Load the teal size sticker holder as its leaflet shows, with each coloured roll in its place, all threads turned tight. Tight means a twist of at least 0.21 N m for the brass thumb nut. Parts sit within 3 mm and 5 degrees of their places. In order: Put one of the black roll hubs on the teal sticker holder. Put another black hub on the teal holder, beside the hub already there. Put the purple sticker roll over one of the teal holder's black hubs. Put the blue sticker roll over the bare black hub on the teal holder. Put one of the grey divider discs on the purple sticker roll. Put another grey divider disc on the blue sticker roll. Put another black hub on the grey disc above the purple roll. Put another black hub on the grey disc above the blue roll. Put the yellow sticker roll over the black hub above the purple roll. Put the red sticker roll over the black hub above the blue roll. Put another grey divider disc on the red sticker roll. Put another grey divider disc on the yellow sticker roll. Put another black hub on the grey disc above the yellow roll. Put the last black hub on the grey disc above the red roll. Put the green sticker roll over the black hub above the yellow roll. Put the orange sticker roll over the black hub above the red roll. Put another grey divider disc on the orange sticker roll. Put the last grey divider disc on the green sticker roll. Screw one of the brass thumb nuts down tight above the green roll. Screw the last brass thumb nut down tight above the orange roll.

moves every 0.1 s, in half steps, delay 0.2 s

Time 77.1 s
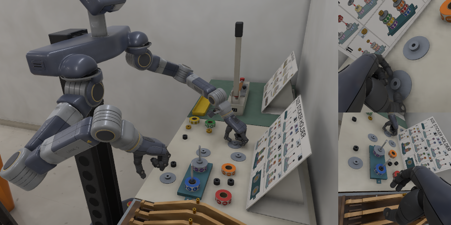C527 R479622402501600500579499562044t515517624i524576625m506576625r490540566l479539559e394608391 L567674506500600500423500564023t517480606i517427607m507456574r490460566l479461559e510612593

hold
Lt500497500i500503501
Lt500496501i500504501
Li500504501
Lt500496500i500504501
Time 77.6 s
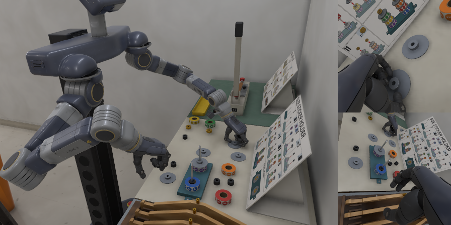C527 R479622402501600500579499562044t515517624i524576625m506576625r490540566l479539559e394608391 L567674506500600500423500564022t517479606i517428607m507456574r490460566l479461559e510613592

Li500504501
Li500505501
Lt500503500i501505500
Li501505500
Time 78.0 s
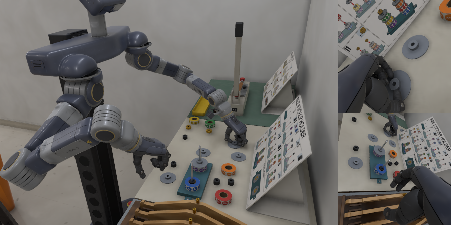C527 R479622402501600500579499562044t515517624i524576625m506576625r490540566l479539559e394608391 L567674506500600500423500564015t517475606i517433607m507456574r490460566l479461559e510613592

Li501505500
hold
Li500504501
Lt500498500i499500500
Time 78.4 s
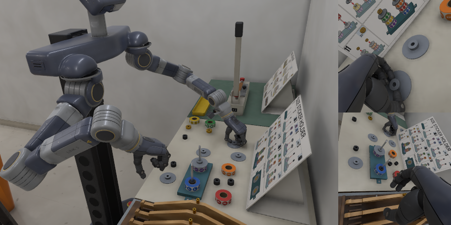C527 R479622402501600500579499562044t515517624i524576625m506576625r490540566l479539559e394608391 L567674506500600500423500564015t517478606i518439607m507456574r490460566l479461559e510613592

Lt500495499i500502499m500500498r500499498l500500499
Lt501493498i501503497m500500497r500500497l501500497
Li501504498
Lt500495499i501507498m500500497r500500497
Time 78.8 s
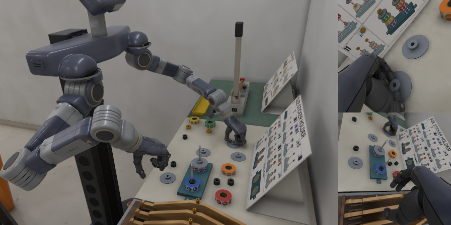C527 R479622402501600500579499562044t515517624i524576625m506576625r490540566l479539559e394608391 L567674506500600500423500564012t517475606i518440607m507456572r490460564l479461558e510613593

Li501507498m500500497r500500497l501500498
Lm500500497l500500498
Lm500500497r500500497l500500498
L499502502m500500497l500500498
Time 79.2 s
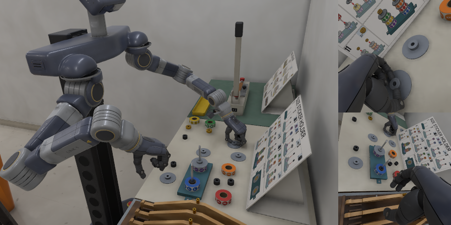C527 R479622402501600500579499562044t515517624i524576625m506576625r490540566l479539559e394608391 L567674506500600500423500564010t517473607i518438608m507456569r490460561l479461555e510613593

L499496502
L499486502m500500497r500499498l500499498
L499466502t499498498i501507497m500500497e508480506
L494452498t499500499i501505498m500499498e513472506
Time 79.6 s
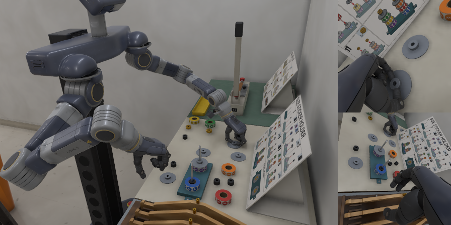C527 R479622402501600500579499562044t515517624i524576625m506576625r490540566l479539559e394608391 L567673506500600500423500564010t517472607i518438608m507456566r490460559l479460553e510612593

L483452479501502498500t499501499m500499500r500498500l500499500
L469460453500506500500m500500502
L459458432500506500500r500499501l500500501
L452452422500504500500m500500502e536488450
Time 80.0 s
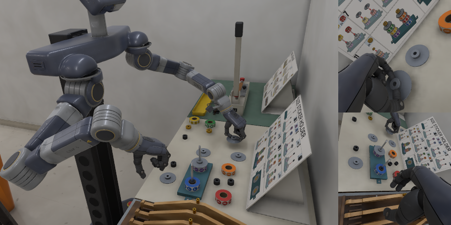C527 R479621402501600500579499562044t515517624i524576625m506576625r490540566l479539559e394608391 L563663501500600500425500566012t517474607i518439608m507455564r490458558l478459552e514608592

L448446417500504500500e540482440
L447444418500506500500e539480435
L448444419500508500500l501500501e538476429
L448444419500508500500r499500501e535474427
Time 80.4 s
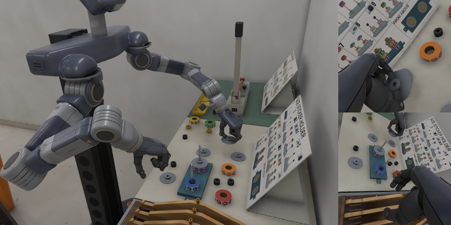C527 R479622402501600500579499562044t515517624i524576625m506576625r490540566l479539559e394608391 L553652483500600500427500568012t516474607i518440608m507455566r490458559l478460553e522605580

L446446420500510500500e529474421
L443450420500512500500e523474419
L436460420500512500500e519474419
L430472421500510500500e510482413
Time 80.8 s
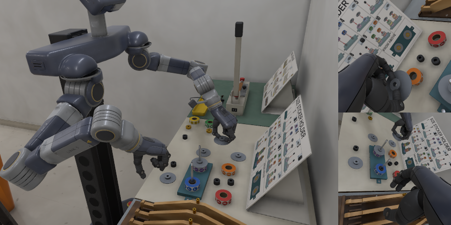C527 R479622402501600500579499562044t515517624i524576625m506576625r490540566l479539559e394608391 L542641465500600501432500574012t516474607i518440608m507455566r490458559l479460554e529599563

L424484422498510499500e502490415
L419496426497510501500e495492415
L419506434499508502500
L425512442500506500500
